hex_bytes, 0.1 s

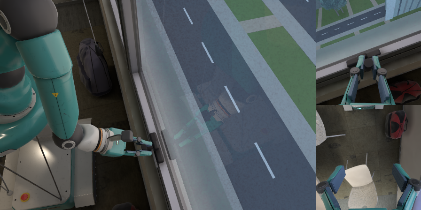R -503 500 -48, 0 100 0, 99 0 17, 96. L -37 688 273, 79 61 9, -6 21 -98, 15. Camera 1539, 0 85 53, 100 0 0

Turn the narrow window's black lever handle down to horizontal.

80080080080080080000080B8118238857D78ABFFB
